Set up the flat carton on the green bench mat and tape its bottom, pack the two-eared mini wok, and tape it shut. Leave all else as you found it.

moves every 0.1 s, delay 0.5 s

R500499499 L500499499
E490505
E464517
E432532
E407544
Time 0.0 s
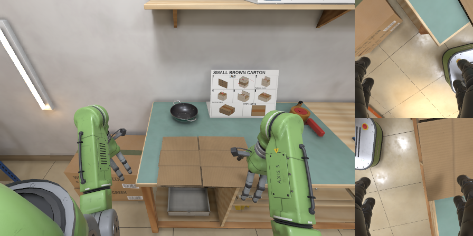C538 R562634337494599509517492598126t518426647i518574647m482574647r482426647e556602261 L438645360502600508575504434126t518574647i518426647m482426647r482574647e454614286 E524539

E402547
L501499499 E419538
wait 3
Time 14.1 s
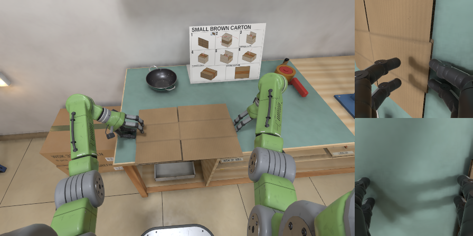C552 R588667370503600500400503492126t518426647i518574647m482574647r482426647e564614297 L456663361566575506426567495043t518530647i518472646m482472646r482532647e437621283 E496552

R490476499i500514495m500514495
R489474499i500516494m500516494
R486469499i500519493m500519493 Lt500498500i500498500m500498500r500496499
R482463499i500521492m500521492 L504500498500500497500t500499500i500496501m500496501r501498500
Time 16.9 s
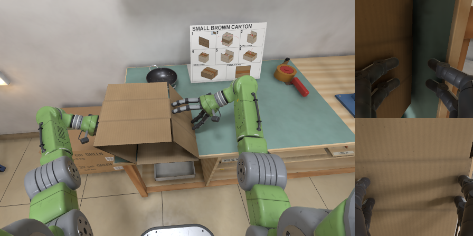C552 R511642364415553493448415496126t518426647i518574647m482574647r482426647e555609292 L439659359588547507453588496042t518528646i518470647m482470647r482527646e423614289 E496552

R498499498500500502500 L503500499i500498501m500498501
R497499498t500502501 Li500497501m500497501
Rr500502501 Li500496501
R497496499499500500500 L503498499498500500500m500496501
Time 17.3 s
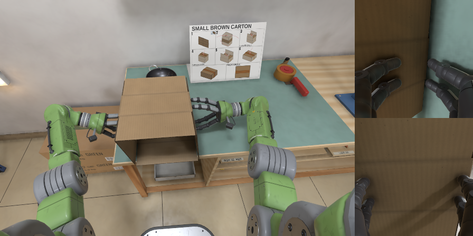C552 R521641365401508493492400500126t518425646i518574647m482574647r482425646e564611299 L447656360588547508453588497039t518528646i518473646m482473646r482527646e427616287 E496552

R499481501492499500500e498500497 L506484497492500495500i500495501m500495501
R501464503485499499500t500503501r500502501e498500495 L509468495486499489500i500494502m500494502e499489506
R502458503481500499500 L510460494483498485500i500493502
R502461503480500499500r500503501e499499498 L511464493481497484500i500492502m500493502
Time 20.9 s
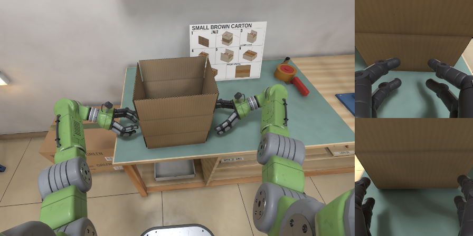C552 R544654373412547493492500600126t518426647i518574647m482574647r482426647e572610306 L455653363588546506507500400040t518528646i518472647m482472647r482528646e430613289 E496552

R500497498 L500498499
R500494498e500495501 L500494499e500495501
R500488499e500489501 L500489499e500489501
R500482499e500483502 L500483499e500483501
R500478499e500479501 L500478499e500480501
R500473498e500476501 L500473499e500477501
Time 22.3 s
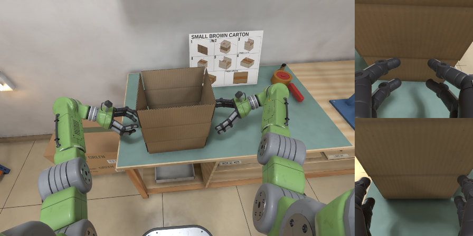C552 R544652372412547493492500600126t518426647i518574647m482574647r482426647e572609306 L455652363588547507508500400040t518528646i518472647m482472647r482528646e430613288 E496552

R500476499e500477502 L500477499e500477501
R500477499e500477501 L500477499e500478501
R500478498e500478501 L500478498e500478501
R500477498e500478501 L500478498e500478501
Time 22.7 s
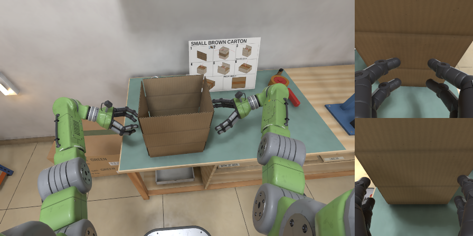C552 R544652372412547493492500600126t518426647i518574647m482574647r482426647e572609305 L455652363588547507508500400040t518528646i518472647m482472647r482528646e430613288 E496552

R500477499e500478502 L500478499e500478501
R499478499e500478502 L500478499e500479501
R499479499e500478502 L500478499e500478501
R500479498e500478501 L500479499e500478501
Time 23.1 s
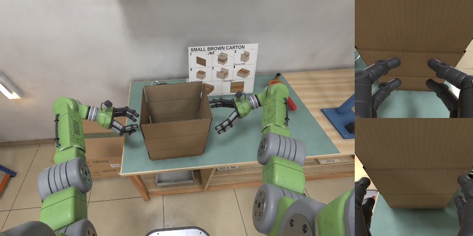C552 R544652372412547493492500600126t518426647i518574647m482574647r482426647e572609305 L455652363588547507508500400040t518528646i518472647m482472647r482528646e430613288 E496552

R500481498e501480502 L500481499e500479502
R500486498e501484502 L500486499e500483502
R500492499e500491502 L500493499e500490501
Re500496502
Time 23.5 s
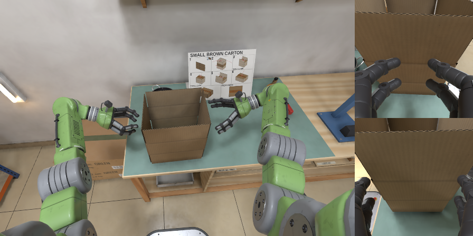C552 R544652372412547493492500600126t518426647i518574647m482574647r482426647e572609305 L455652363588547507508500400040t518528646i518472647m482472647r482528646e430613288 E496552

L500499499
hold
hold
R497499498 L501498498500499500500
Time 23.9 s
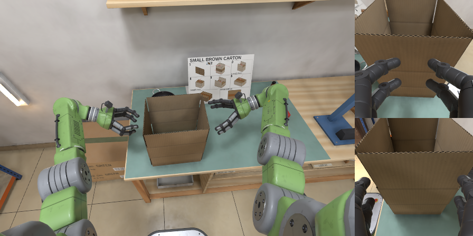C552 R544653372412547493492500600126t518426647i518574647m482574647r482426647e572610306 L455653363588547507508500400040t518528646i518472647m482472647r482528646e430613288 E496552

R489498501500498500500 L509497497500498500500
R479496504500497500500 L518497496500496501500
R473496504500497497500 L525499497500497503500
R470499500501498495500 L528500500500498505500
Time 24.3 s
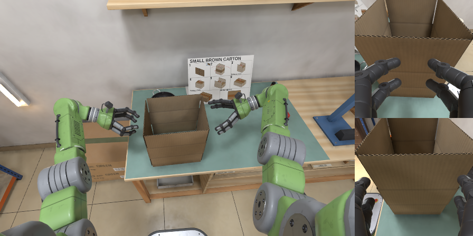C552 R544653372412547493492500600126t518426647i518574647m482574647r482426647e572609305 L455653363588547507508500400040t518528646i518472647m482472647r482528646e430613288 E496552

R469502497501499493500 L530502502499499507500
R468505495501500491500 L532505502499499509500
R468511494502500489500 L532511503499500511500
R469517494502500487500 L530517503498500512500t500500501
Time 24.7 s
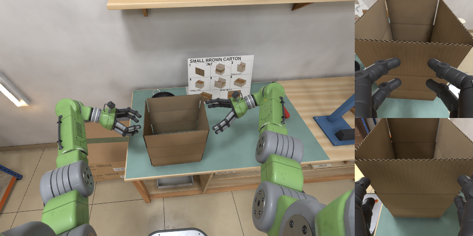C552 R540653373412547491490500599126t518426647i518574647m482574647r482426647e570609307 L458652363588547509511500401040t518528646i518472647m482472647r482528646e432614285 E496552

R473524495502500487500m500499500 L527524503498500513500
R476528496502500487500r500501500 L524528502498500513500
R485521497501500492500m500497501r500503501 L515521501499500508500r500501501
Rm500496502 Lm500499501
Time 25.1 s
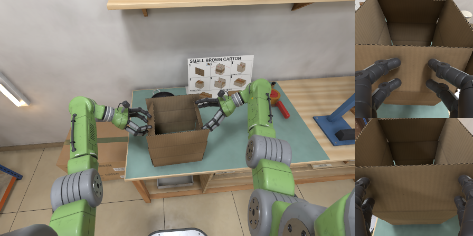C552 R528654373417555490488501599126t518426646i518575646m482574647r482426647e562612305 L470654364582556511513500401040t518528646i518472646m482472647r482528646e439617282 E496552

Rm500496502r500504501
Rm500495502r500505502 Lr500502501
R502499498500500501500 L497499498t500496500i500503500m500502501r500498501
R514485500499501506500m500495502r500505502 L485484496501500494500t500494499i500505500m500505500r500496500
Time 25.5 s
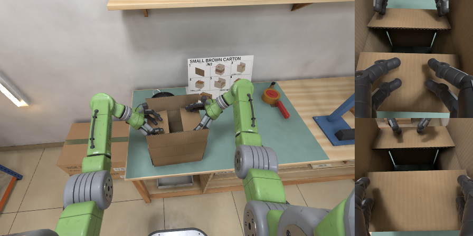C552 R518662373429570491488500599126t518426647i518574647m482577645r482423646e555617301 L480662366571570509512500401040t518528647i518472647m482473646r482527646e445618284 E496552

R526470502498503511500m500496502r500505502 L473469493502500489500t500494500r500495500
R521465501497511508500e513495495 L475463491504502489500t500494500i500505500m500506500r500494500
R506471498495519501500m500501500 L488466490506504492500t500495500i500505500m500506500r500495500
R491477495494526496500m500502499r500499499 L500469489507506495500t500494500i500505500m500505500r500495500e498497495
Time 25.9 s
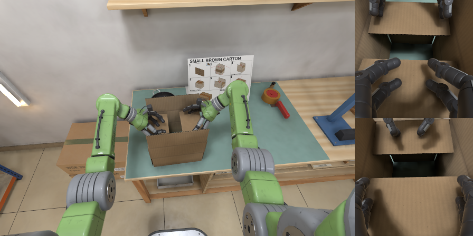C552 R516664372431572492488500599126t518426647i518574647m482576646r482424645e553618300 L482664366569572509512500401040t518528647i518472647m482472647r482527646e446619283 E496552

R483479495494530493500r500497499 L506472488507506497500t500494500i500505500m500506500r500495500
R479481495494531492500 L508472488508506498500t500495500i500505500m500506500r500495500
R479482496493531492500 L509473488508506498500t500495500i500505500m500506500r500495500
R479484497493531492500 L509476488508507498500t500495500i500505500m500506500r500495500
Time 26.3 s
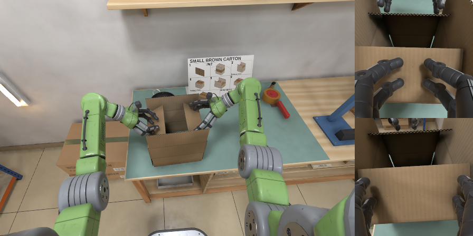C552 R523655373424565495495501600126t518426647i518574647m482572648r482428647e558616299 L474655363576564511512502401029t518521647i518477647m482477647r482523647e442616280 E496552

R479485500494531492500 L510479486508507499500t500495500i500505500m500506500r500495500
R478491503494531491500 L511486481509507499500t500495500i500505500m500506500r500495500
R477496506493531491500 L511493474509506499500t500495500i500505500m500506500r500495500
R477500509493531491500 L511498470509507499500t500496500i500505500m500505500r500495500
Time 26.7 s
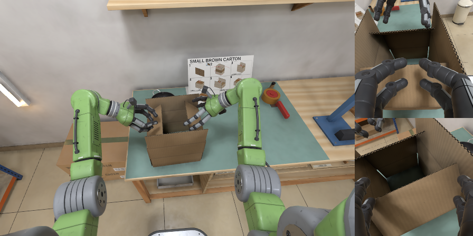C552 R518647372433572519535508593126t518426647i518574647m482573647r482426647e553620286 L476642360580559511505512401016t518514647i518482647m482484647r482517647e442615278 E496552

R477501510494532491500 L511498470510507499500i500505500r500495500
R477502511494532491500e472487519 L512499470510507499500i500505500r500495500
R479502510494529492500e471484521 L511500471509507500500t500490496i500513494m500515493r500486494
R487501506496518494500e480488515 L507500481t500489494i500515492m500517491r500484492
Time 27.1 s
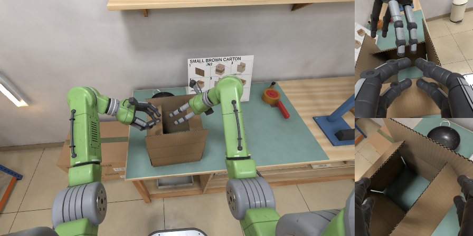C552 R510642373455582536573510568126t518426647i518574647m482574647r482426647e546619279 L480634354582556511496525403004t518508647i518488647m482491647r482511647e444615273 E496552

R495500502499507497500e492494506 L503500493502502500500t500496498i500505497m500507497r500495497
Re498500500 Lt500498499i500503499m500504498r500497498
L502500499t500497498i500504498m500505497r500496497
Lt500497498i500505498r500495497
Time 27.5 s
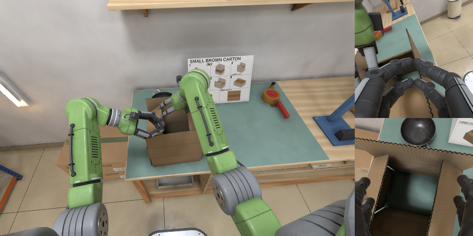C552 R501642378484589542596504528126t518426647i518574647m482574647r482426647e536614284 L485633342583554512488538408000t518505647i518492647m482494648r482507648e447618261 E496552

R501499498
R500506499 L500500499
R499519501 L500501500r500495498
R499530503 L500503501501500500500
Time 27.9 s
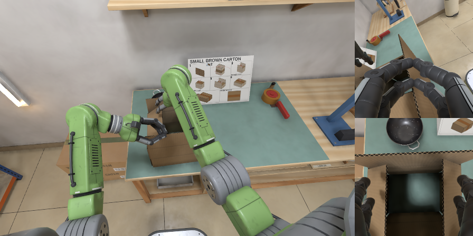C552 R498643380496591540599500512126t518426647i518574647m482574647r482426647e531611288 L486634337584553511485543411000t518504647i518492647m482495647r482507647e448619257 E496552

R500533503500499501500 L500503501m500505498
R500532503 L500503501501500500500
R500533502 L500503501
R499533502 L500504501501501500500i500504498
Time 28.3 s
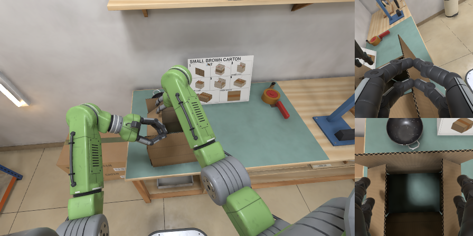C552 R498644380495591540599500512126t518426647i518574647m482574647r482426647e531612288 L486634337584553511484543411000t518505646i518492647m482495646r482507646e448619257 E496552

R499533502500499500500r500502501 L500504502t500497499m500504498r500496498
R500527502 L500505504501500500500
R501517500 L499507508
Rm500497501r500502501 L499508512497498499500
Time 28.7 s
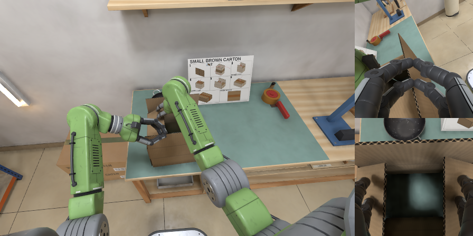C552 R497656381494591540599500513126t518426647i518574647m482575646r482425646e532616288 L486635338584553511484544411000t518505646i518492647m482495646r482507646e448620257 E496552

Rm500496502r500503501 L498506517493495499500t500498498
Rr500504501 L498505520489493498500t500497498m500505498
Rm500495502 L497507522487492498500
Rr500505502 L497510523487491499500m500504498r500497499
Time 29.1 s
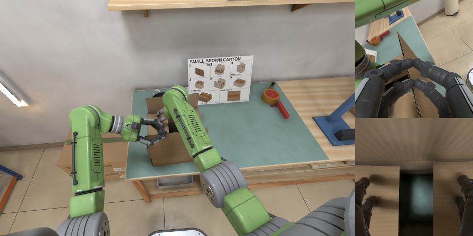C552 R496667383494591540599500514126t518426647i518574647m482576646r482425646e531619289 L486637340584553511484545412000t518505646i518492646m482495646r482507646e448621259 E496552

Rm500494502 L497514523487491499500
R501502500 L497516521489493499500r500498499
R501498501m500493503r500506502 L497517519493495500500m500504498
R501489503 L498518515499499501500
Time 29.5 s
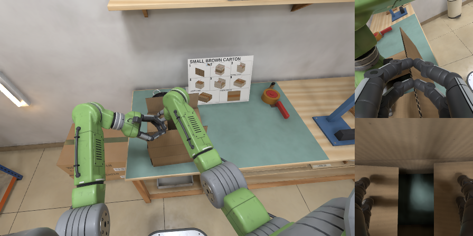C552 R496668383494591540599501514126t518426647i518574647m482577646r482424646e532619288 L485639346585552511489537408000t518505646i518492646m482495646r482507646e446620265 E496552

R502480505r500506502 L498519511505503501500
R502470506m500495502 L499519506510506502500
R503462506499500500500m500497501r500501501 L499520501513507503500
R504453506497500500500m500502499r500497499e496479517 L499521496514508503500e500507497
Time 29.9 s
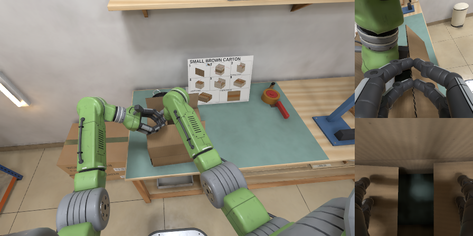C552 R496668383494591540599501514126t518426647i518574647m482576646r482424646e531619289 L484642356585552511500521402000t518505646i518492646m482494646r482506645e445618274 E496552

R505450505496500499500m500504498 L499523491513507503500m500507498
R505450511495500499500m500504498 L499523489510500502500r500499500
R505455519494500499500 L500523487504488501500i500503498
R504467531494500499500 L501521489499480500500t500498499m500507497
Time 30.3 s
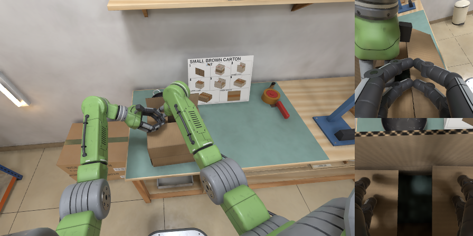C552 R497661385494592540599500514126t518426647i518574647m482570648r482429647e531616290 L483649361585552511497526403000t518505646i518492646m482492646r482506645e444620278 E496552

R501485541494500499500m500501500 L501518493497478499500
R499505538 L502513497497480499500
R499521525499500500500 L502510498498482499500
R501529508e499503506 L503509497499486500500e505512477
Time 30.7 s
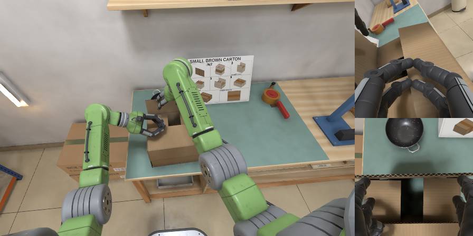C552 R498642388495593535599500514126t518426647i518574647m482572647r482427647e529606297 L483657359584553515489543410000t518505646i518492646m482491647r482504644e444624274 E496552

R503528494 L504508496499490500500m500507497r500503501
R503522485 L504508496499494499500m500507497
R503513480 L503507497
R504508478 Lr500506502
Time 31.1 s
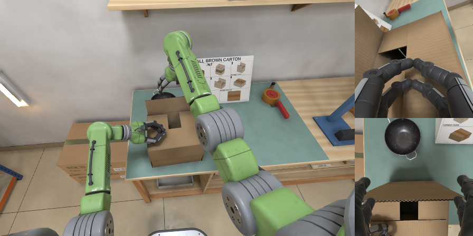C552 R499635402496596527599500514126t518426647i518574647m482574646r482426647e527590314 L483662358577553536515541410000t518505646i518492646m482491647r482503644e448629259 E496552

R504508476499500500500 Lm500507497
R505512475 Lr500506501
R505518473
R505525474m500499500
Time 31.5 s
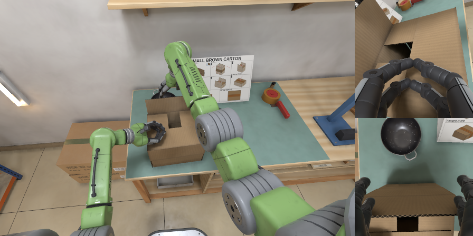C552 R500644402496596527599500514126t518426647i518574647m482574647r482426647e527593313 L483662358570553547528540413000t518505646i518492646m482489648r482500643e449631252 E496552

R504531477
R503536483
R503539488m500497502r500501501 Lm500505498
R502533492m500496502
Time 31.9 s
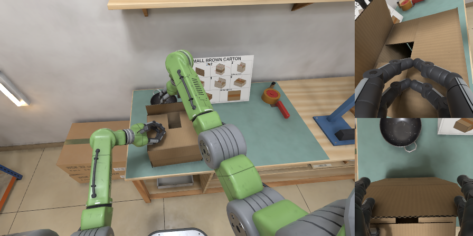C552 R501647393496596528599500514126t518426647i518574647m482575646r482426646e529599304 L483662358570553547529539413000t518505646i518492646m482490647r482501643e449631252 E496552

R501519496m500495502
R501508498 Lr500506503
Rm500495502r500503501
Rm500494502
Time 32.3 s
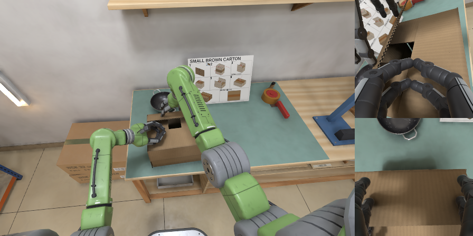C551 R502656385496596528599500514126t518426647i518574647m482577645r482425646e532607297 L483662359570553547529539413000t518505646i518492646m482490647r482502642e449631253 E496552

R504493503t500506500i500494500m500491501r500508501 L500499498t500503501i500499501m500499500r500511504
R509472510t500511500i500489500m500486501r500513501 L493483497t500525504i500477504m500477503r500533507
R515453517t500511500i500489500m500487501r500513501 L487468497t500548503i500454503m500452502r500555506
R518448517t500509499i500490499m500488500r500511499 L484461496t500549499i500450499m500448499r500556501
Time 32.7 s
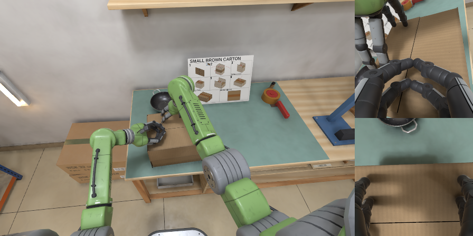C552 R502664383496596527599500514126t518426647i518574647m482576646r482424646e532610294 L483662359570553547529539413000t518505646i518492646m482490647r482502642e449631253 E496552

R526456513501501500500t500506500i500489500m500488500r500510500 L484464496498500499500t500533497i500465497m500465497r500546496
R536469508502501500500t500506500i500489500m500489500r500510500 L485471497496501498500m500485496r500524494
R548482504503501501500t500506500i500488500m500488500r500512500 L485477498494501498500r500505498
R555492501503502501500t500506500i500489500m500488500r500511500 L487484499492501498500t500501499i500499499m500500499r500495500
R560497499503502500500t500507500i500489500m500488500r500511500 L487486501491501497500
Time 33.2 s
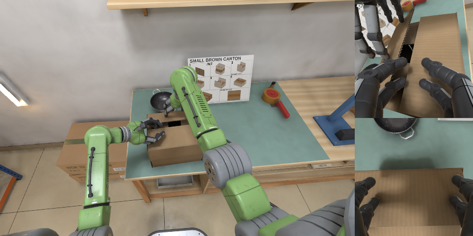C552 R505654386496596527599500514112t518436647i518564647m482564647r482436647e533605296 L480655357570553547529539413039t518528650i518473650m482471650r482526649e449629252 E496552

R561499498504502500500t500508500i500488500m500488500r500512500e524511492 L486488501490501497500m500501500r500495501
R561499498504502500500t500509500i500495500m500495500r500510500e524511493 L485488500491501497500m500501500
R560499498504502500500t500509500i500495500m500495500r500505500e523509496 L486487500491501497500
R560499498504502500500t500509500i500497500m500498500r500503500 L486487500491502497500t500499500m500501500
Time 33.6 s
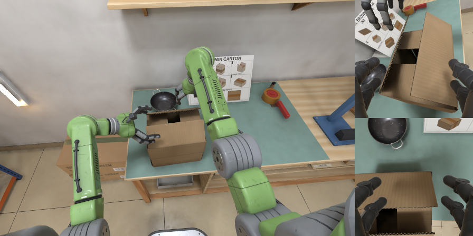C552 R519640390496595530599501513091t518444647i518551647m482551647r482448647e538600299 L473644357572554544529534411106t518561647i518439647m482438647r482569645e447625256 E496552

R560499498504502500500t500499500i500499500 L486488500491502497500r500499500
R560499498503502500500t500508499i500485497m500485497r500515497 L486489500491501497500m500501500r500498500
R560498498503502500500t500502500i500499500m500499500r500501500 L486488501490501498500m500501500
R547499498503502499500t500505500r500498500 L489490500492501498500
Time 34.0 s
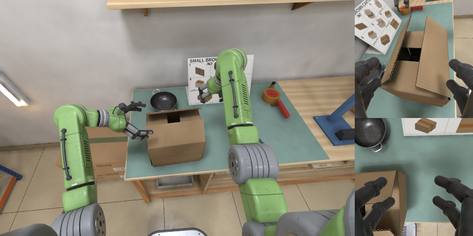C552 R544639390495594535599501510069t518454647i518538647m482538647r482462647e548604294 L467638357575556536529521407105t518561646i518440646m482438647r482562646e444620262 E496552

R524499498m500507501
hold
L499500498
hold
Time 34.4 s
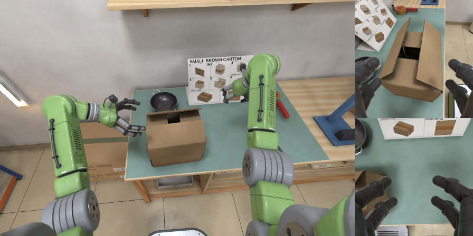C552 R569639390496592540600501508059t518459647i518534646m482534646r482467647e558606293 L462634357578557527528507404105t518560646i518440646m482439647r482561646e440614269 E496552

hold
hold
R500500500 L500500500
hold
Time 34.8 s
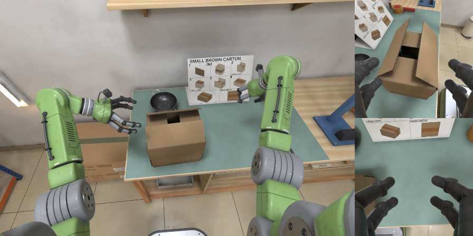C552 R581639389497591542600501506055t518464647i518535647m482535647r482465646e562606292 L459632357579557522527499404104t518560646i518440646m482440647r482560646e437610273 E496552

L500500499
hold
hold
hold
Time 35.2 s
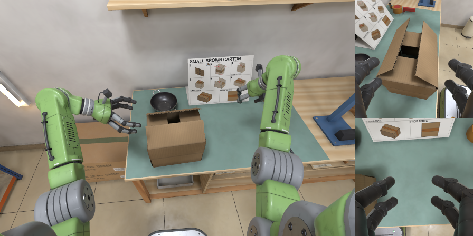C552 R581639389497591542600500506055t518464647i518535647m482535647r482465646e562606292 L459632357579557522527500404104t518560646i518440646m482440647r482560646e438610273 E496552

B501496500
B503488501
B506479501
R504501500500500501500 B509471502
B511462502
B512455502
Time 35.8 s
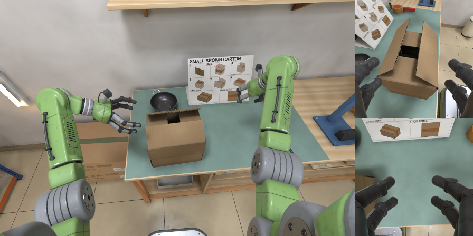C552 R581639390497591542600500506055t518464647i518535647m482535647r482465646e562606293 L459632357579557522527500404104t518560646i518440646m482440647r482560646e438610273 E496552

B514449502
B516444503
B518439504
B518436504
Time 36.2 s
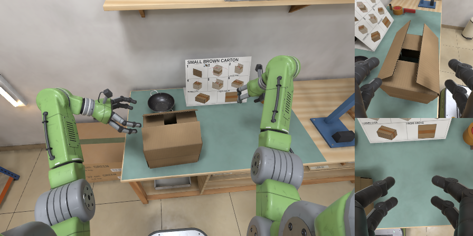C552 R582639390498591542600500506055t518464647i518535647m482535647r482465646e564606294 L460632358579557522527500404104t518560646i518440646m482440647r482560646e440610274 E496552

B519434503
B519433503
B519433503
B518434504
